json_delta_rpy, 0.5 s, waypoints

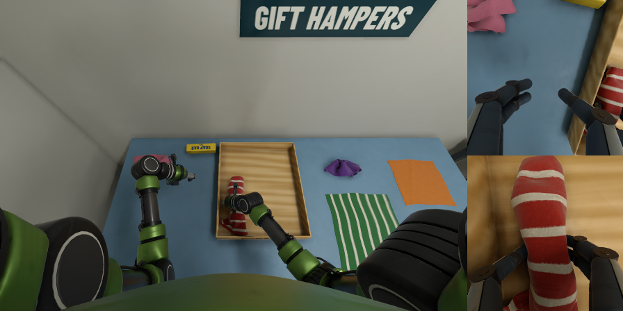R 381 -11 36, 31 -7 -95, 0 -100 8, 45, tips 0 -31 145, 12 30 146, -12 32 146. L 438 229 173, 17 -1 -99, 13 -99 3, 40, tips 0 29 146, 12 -28 147, -12 -28 147. Base. Head 0 60. Camera 98 0 993, 50 0 -87, 0 -100 0

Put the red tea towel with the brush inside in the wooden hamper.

{"right": {"position": {"x": -0.1, "y": 8.7, "z": 0.2}, "rotation": {"roll": 2.0, "pitch": 0.2, "yaw": 0.0}, "grip": 0.24, "thumb": {"thumb_x": 0.0, "thumb_y": 16.4, "thumb_z": -4.3}, "index": {"index_x": 0.0, "index_y": -13.5, "index_z": -3.0}, "middle": {"middle_x": 0.0, "middle_y": -13.4, "middle_z": -2.7}}, "left": {"position": {"x": 0.1, "y": 0.1, "z": 0.0}, "thumb": {"thumb_x": 0.0, "thumb_y": -0.5, "thumb_z": -0.1}, "index": {"index_x": 0.0, "index_y": -0.1, "index_z": -0.1}, "middle": {"middle_x": 0.0, "middle_y": -0.5, "middle_z": 0.0}}, "base": {"forward": 0.2, "left": -0.1, "turn_left": 0.0}, "head": {"pan": -0.1, "tilt": 0.0}}
